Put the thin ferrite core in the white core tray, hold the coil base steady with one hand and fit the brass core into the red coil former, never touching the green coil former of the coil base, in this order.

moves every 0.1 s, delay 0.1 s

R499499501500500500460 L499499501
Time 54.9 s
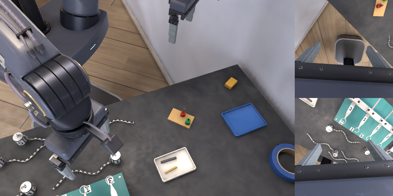C556 R468629298500600500450500414110e412549349 L525631400500600500450500414110e481550461

R502501503500500499460
R505503508499499497460
R512507516498497494500
R519511524498496491500
R527515531497495488460
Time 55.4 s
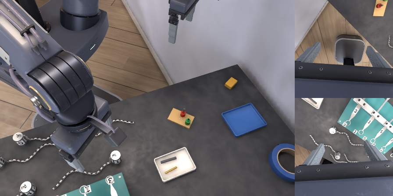C556 R472631302506600499452501412087e411548350 L525631400500600500450500414110e481550461

R531518536497495487460
R533519540496494486460
R533520540496494485473
R533519539495494485500
R534520539495494485500
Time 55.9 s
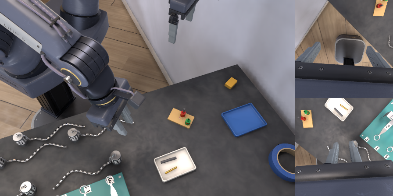C556 R489642321530595494462506408024e409546354 L525631400500600500450500414110e481550461

R533519538495494485500
R533520539494495485500
R533520539494495486500
R533520539494495486500
R533520537494495486500
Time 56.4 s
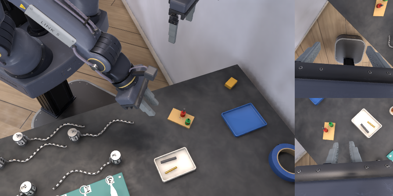C556 R506653341554584489473505404024e419547360 L525631400500600500450500414110e481550460

R532520537493495486500
R530522530494496488500
R526525519496497492500
R520523509498499495500
R512517503
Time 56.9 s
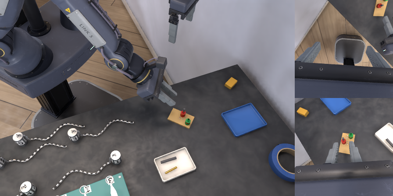C556 R522665356570570486480500402024e439556373 L525631400500600500450500414110e481550461

R505509500
hold
hold
R499499500
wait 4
R500502499500500500494
R502506499
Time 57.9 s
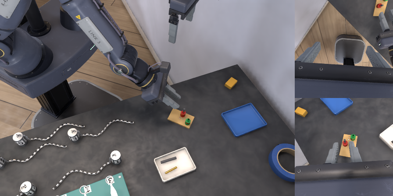C556 R525668356571569486480500402024e444560374 L525631400500600500450500414110e481550461

R505513498
R507517497
R507515497
R506511499500499500500
R505508500
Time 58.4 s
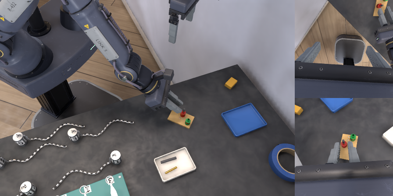C556 R528675355570570486480500402018e449565372 L525631400500600500450500414110e481550461

R503505499
R501503499
R500500500
hold
R499499500500500500482
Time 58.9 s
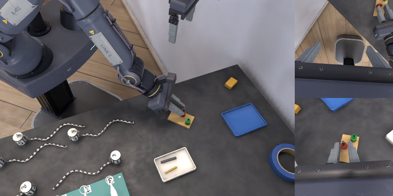C556 R530678355571570486481500402018e451568371 L525631400500600500450500414110e481550461

R499499500
hold
hold
hold
hold
hold
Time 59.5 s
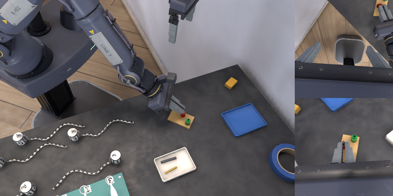C556 R530678355570570486481500402005e451568371 L525631400500600500450500414110e481550461

hold
R499494500
R499489500
R499485500
R499484500
R499481500
R499479500501501500500
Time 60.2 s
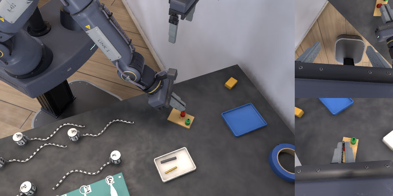C556 R530672355571570486481500402005e448564372 L525631400500600500450500414110e481550461

R499482496506505499500
R499489491512509499500
R499496488515511499500
R499500489516511499500
R498501490516511499500
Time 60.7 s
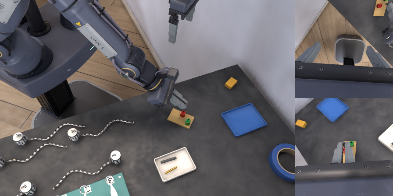C556 R530666352570571489471514405005e443561365 L525631400500600500450500414110e481550461

R498500489516511499500
R498500489515510499500
R498501489515511499500
R498501489516512500500
R499501489516511500500
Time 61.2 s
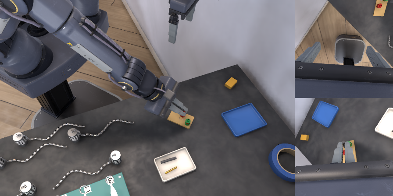C556 R529667346569572495453540421005e438563350 L525631400500600500450500414110e481550461

R499501489516511500500
R498501489515511500500
R499501490515511501500
R499501490515511501500
R499501490515512501500
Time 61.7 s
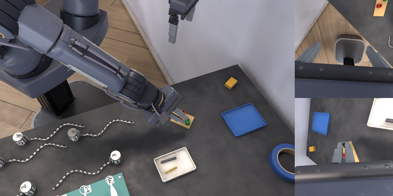C556 R529667340568573502438558447005e434568339 L525631400500600500450500414110e481550461

R498500489515512501500
R498500490515511501500
R498501489515511502500
R499501490515511502500
R499501489516512502500
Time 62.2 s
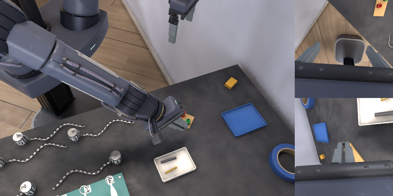C556 R528668334567574508429567479005e431571332 L525631400500600500450500414110e481550461

R499501490515512502500
R498501489515512503500
R498501489515511503500
R499501489515511503500
R499501490515512503500
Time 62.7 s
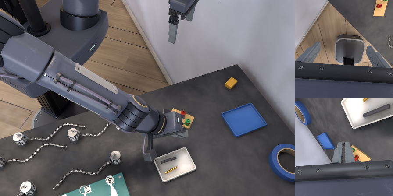C556 R528669328566574514424564514005e430574328 L525631400500600500450500414110e481550461

R499501490514512504500
R498501489514512504500
R499500490515512504500
R498501490515511504500
R498501489515511504500
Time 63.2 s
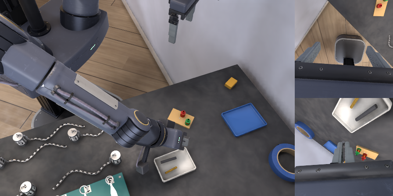C556 R528670322564574520427551546005e431577327 L525631400500600500450500414110e481550461

R499501489514512504500
R499501489514512505500
R499501490514511505500
R499501490514511505500
R499501490514512506500
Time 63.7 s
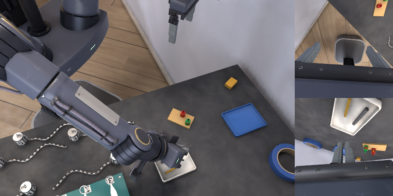C556 R528671316563573527436529571005e433580326 L525631400500600500450500414110e481550461

R499501490514512506500
R499504490513511505500
R498508491512510505500
R499510494508506503500
R499511498
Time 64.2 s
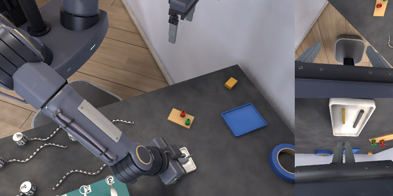C556 R527674311561572532451503587005e436585325 L525631400500600500450500414110e481550461

R499507501
R499502501
hold
hold
R499503501
R499507501
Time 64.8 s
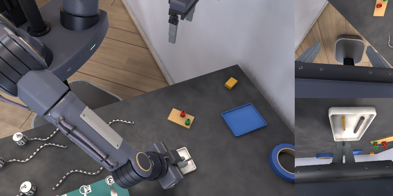C556 R527677310561572533452500588005e437588324 L525631400500600500450500414110e481550461

R498512501
R498514501
R499512501
R499506500500500500510
R499502500
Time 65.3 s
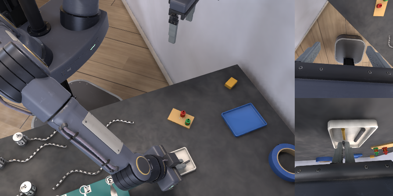C556 R527683310561572533452500588005e437592322 L525631400500600500450500414110e481550461

hold
hold
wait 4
R499499502
hold
hold
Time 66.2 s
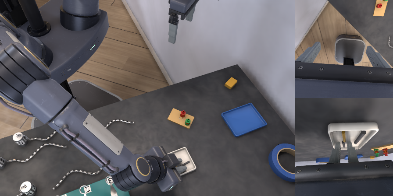C556 R527684310561572533452500588015e438592322 L525631400500600500450500414110e481550461

hold
R500495501
R498491500
R492489497
R485489494
R480493492
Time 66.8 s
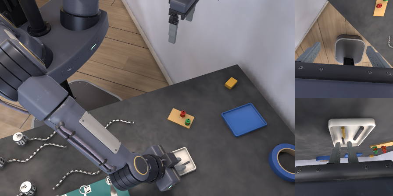C556 R525680309561572533452500588015e436590322 L525631400500600500450500414110e481550461

R479496492
R484499494
R489499496
hold
R498499500
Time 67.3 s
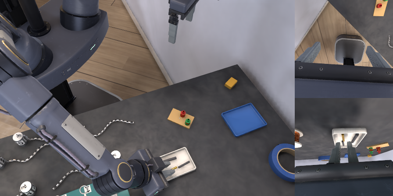C556 R517679306561572533452500588015e430586320 L525631400500600500450500414110e481550461

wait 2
R499504500
R499509500500501500500
R499511500
R499509501
R500505501
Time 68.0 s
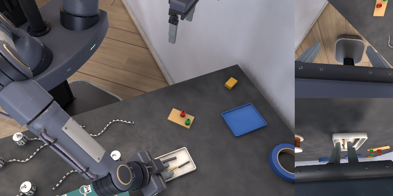C556 R517683306561572533453500588015e431588319 L525631400500600500450500414110e481550461

hold
hold
R499499501500500500485
hold
hold
hold
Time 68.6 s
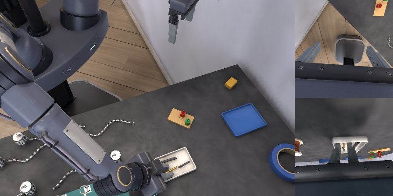C556 R517684306561572533453500588015e431589319 L525631400500600500450500414110e481550461

hold
hold
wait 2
R500493501
R500486501499499500500
R500480504497496498500
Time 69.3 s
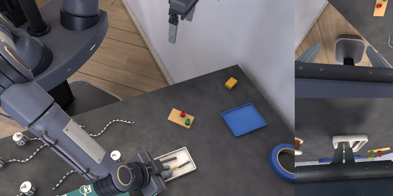C556 R517682306561572533453500588005e431589319 L525631400500600500450500414110e481550461

R501480507494493496500
R502485509491489495500
R502492511489487494500
R503496512489486494500
R502496512489486493500
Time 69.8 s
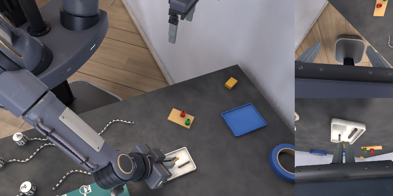C556 R518675310561572533439516578005e429584321 L525631400500600500450500414110e481550461

R503496512489487493500
R502497511489487493500
R502497511489486494500
R502496511488486494500
R503496513488486493500
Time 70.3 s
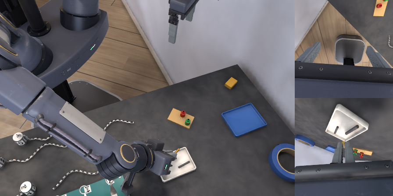C556 R519674315561571534426538555005e427583320 L525631400500600500450500414110e481550461

R503496512489487493500
R502496511489487493500
R502496511489487494500
R502497512488486494500
R503496512488487493500 L500500500500500500490
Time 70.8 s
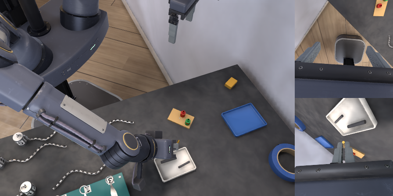C556 R521673321562571534421556526005e426582320 L525631400500600500450500414110e481550461

R503496512488487493500 L500502498499503500500
R502496511489487493500 L501505496497506501500
R502497511489486493500 L502509492495511502500
R502497511489486493500 L503512489493515502500
R503497511489487494500 L503513487492517502500
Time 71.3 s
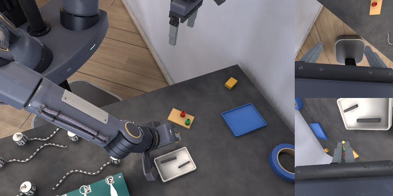C556 R523671327562570535427568493005e425582319 L526634397497600495440495420100e483551460

R503496512489487494500 L503513487492517502500
R502496512489487493500 L503513487492517502500
R502496512488487493500 L503514487491517501500
R502497511488487493500 L503514486490517500500
R503496512488487493500 L504513486491517500500
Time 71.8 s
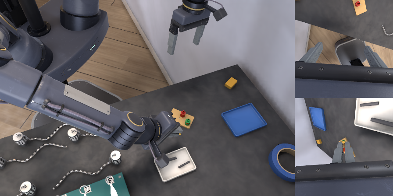C556 R524670333562570535441571462005e424582319 L528641389491598482418482445100e490556460

R502497511489487493500 L504513487491517500500
R502497512489487493500 L503513487490516499500
R502497512489487493500 L503513487490516498500
R503496512488487493500 L503513487490516498500
R503496511488487493500 L504513487490516498500
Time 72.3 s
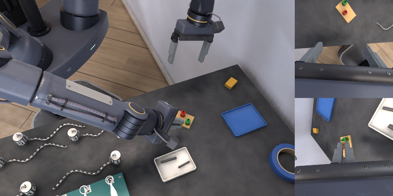C556 R526668338563569536463567436005e424582319 L530649382485594469406477476100e498563460

R503496511488487493500 L503514486489516498500
R502497511489487493500 L503513486489515497500
R502496512489487493500 L503513487489515496500
R502496511488487493500 L503513487489515496500
R502496511488487493500 L503514487489515496500
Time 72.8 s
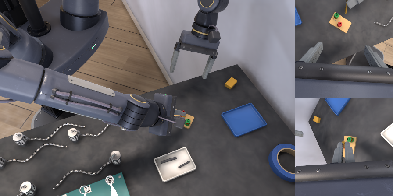C556 R528667344563569536489554417005e425583318 L532656374479588457402480508100e506573461

R502497512489487493500 L504513486489515495500
R502497512488487493500 L503514486488515495500
R502496511488487493500 L503516485488514494500
R503496511488487493500 L501519484488513494500
R503498511489487493500 L498523483491510496500
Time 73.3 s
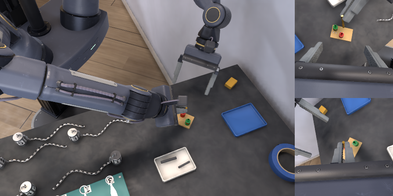C556 R529665350563568536516535408005e426583319 L535664367473580446407494537100e514586462

R502500510490488493500 L495527483494506498500
R501504507493493496500 L495522487
R499507503496497498500 L495514491499501499500
R499505502499499499500 L497506496
hold
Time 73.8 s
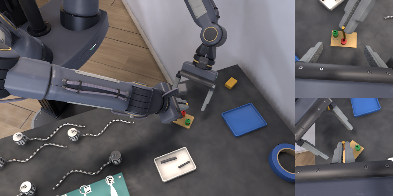C556 R530667353564568536531520407005e427585319 L533675360471577443411500545100e518597458

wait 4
L499498501
hold
hold
L499499501
hold
L499500500
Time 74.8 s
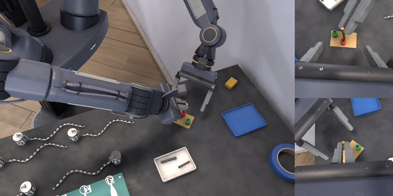C556 R530668353564568537531521407005e427586318 L533675360471577443411500545100e518597457

R499501500 L498504497
R499503500 L496510494
R499504500 L494516491
R499504500 L493519489
R499504500499500500500 L494515491
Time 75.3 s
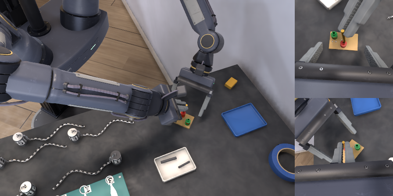C556 R530669353564568537531521407005e428587318 L531680356471577443411500545100e518600455

R500503500 L496510495
L498505498
hold
hold
R499499501 L499498501500499500473
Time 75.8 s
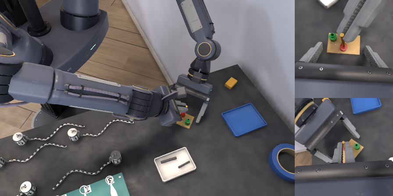C556 R530670353564568536531520407005e428587318 L530684354471577443411500545100e519603452

hold
hold
hold
hold
hold
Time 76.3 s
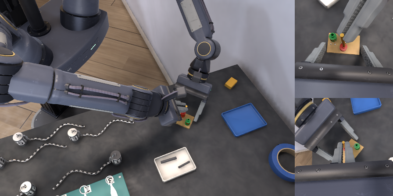C556 R530670353564568536531520407005e428587318 L530684354471577443410500544080e519603452

hold
hold
L499499500500500499493
L499499500500500499504
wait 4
R499500500
R498501500
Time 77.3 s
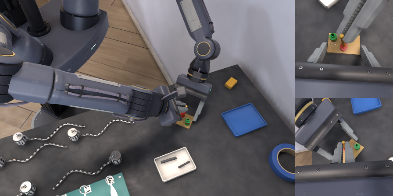C556 R530670353564568536531520407005e428587318 L530684354472577443410500544079e519603452

R498502500
hold
R499501501
hold
R500500500
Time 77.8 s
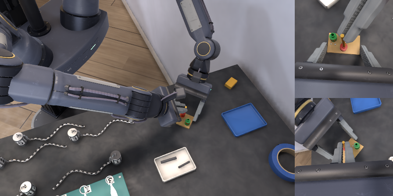C556 R530671353564568536531520407005e428588318 L530684354472577443410500544079e519603452

R500500500
R499500501496499499500
R499499501492500498500
R499499502491500497500
R498499503490500497500
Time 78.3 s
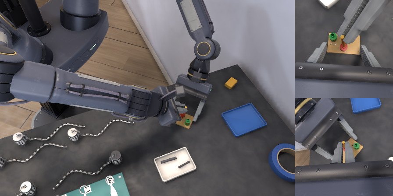C556 R530672353564569533532515406005e429586319 L530684354472577443410500544079e519603452

R498500503491500497500 L499500501
R499500503492500497500
R499500501495500498500
hold
R499499500
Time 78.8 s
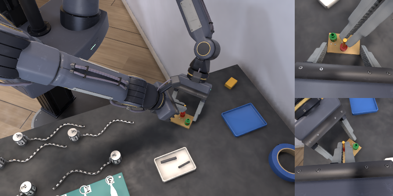C556 R530672354568570523532500405005e432579326 L530684354472577443410500544079e519603452

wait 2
R499501500
R499504500
R499507500
R499508500
R499508501
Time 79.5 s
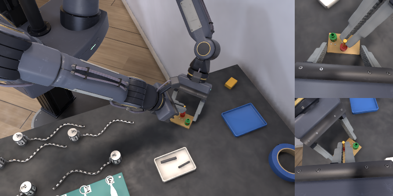C556 R529674354568570523532500405005e433581325 L530684354472577443410500544079e519603452

R499508501
R499506500
R499504500
R499503500
hold
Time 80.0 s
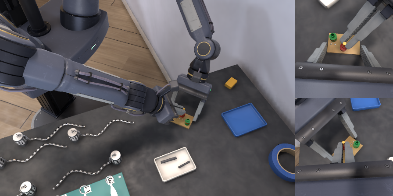C556 R529677354568570523532500405004e434583324 L530684354472577443410500544079e519603452

hold
R499500500500500500514
R499499500 L500499501500500500521
hold
hold
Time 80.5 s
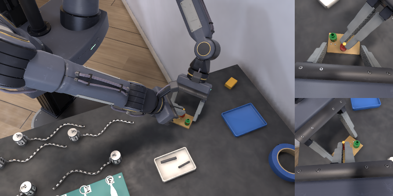C556 R529678354568570523532500405010e434584324 L530684354471577443410500544079e519603452

L499499500
hold
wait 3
R499498501
R497495500
R494491499 L499499501
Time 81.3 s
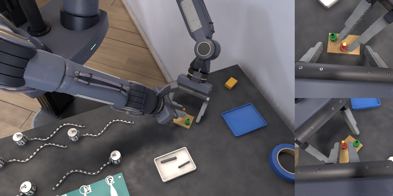C556 R529678354568570523532500405018e434583324 L530684354472577443410500544100e519603452

R491487497 L500495503
R488481497500500500527 L502490505
R484473496 L504482509
R481466494 L505475513
R481466494 L507467516
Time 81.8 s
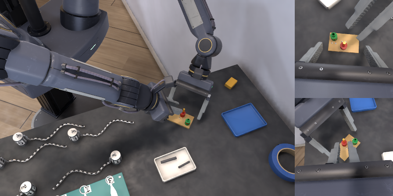C556 R524669352568570523532500405018e427577324 L531680356472577443410500544100e518600454

R483470496 L507463517
R488479497 L507465517
R492487498 L506471514
R496494499 L504479510
L502487506
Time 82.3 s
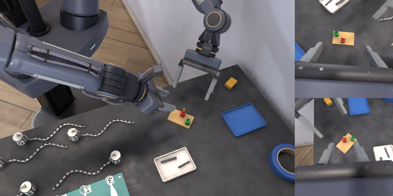C556 R517656350568570523532500405045e415568325 L535663364472577443410500544100e516590462

hold
hold
L499499500
hold
hold
